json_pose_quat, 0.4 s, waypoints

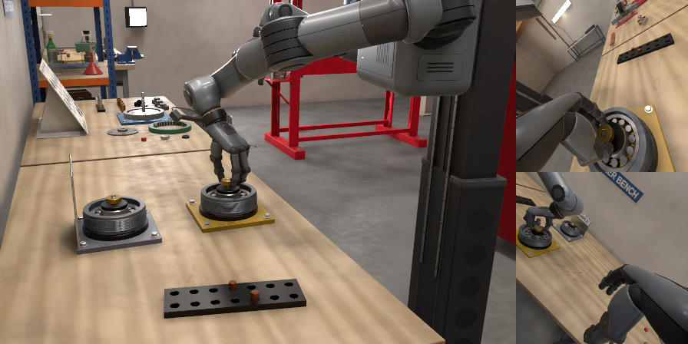R 356 -468 267, 0 0 -100, 94 33 0, 71, tips 17 3 124, 28 90 125, 6 90 125, -13 40 67. L 460 -46 93, -1 0 -100, 66 -75 0, 27, tips 16 -24 123, 25 -69 125, 6 -66 125, -13 -41 57. Camera 574 1158 492, -15 -94 -30, -99 15 0
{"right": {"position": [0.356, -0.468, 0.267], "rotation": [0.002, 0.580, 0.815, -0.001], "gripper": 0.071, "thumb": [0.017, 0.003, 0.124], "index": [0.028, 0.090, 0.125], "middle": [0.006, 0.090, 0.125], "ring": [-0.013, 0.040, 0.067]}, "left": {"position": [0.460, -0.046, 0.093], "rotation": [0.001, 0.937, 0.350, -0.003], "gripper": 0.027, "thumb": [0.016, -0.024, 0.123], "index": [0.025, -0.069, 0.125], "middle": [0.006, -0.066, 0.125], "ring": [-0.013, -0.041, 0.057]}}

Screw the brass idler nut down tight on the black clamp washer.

{"right": {"position": [0.357, -0.467, 0.267], "rotation": [0.002, 0.580, 0.815, -0.002], "index": [0.028, 0.090, 0.124], "ring": [-0.013, 0.040, 0.066]}, "left": {"position": [0.461, -0.045, 0.095], "rotation": [0.000, 0.964, 0.266, -0.002], "gripper": 0.035, "thumb": [0.017, -0.018, 0.123], "index": [0.026, -0.073, 0.125], "middle": [0.006, -0.071, 0.125], "ring": [-0.013, -0.041, 0.058]}}
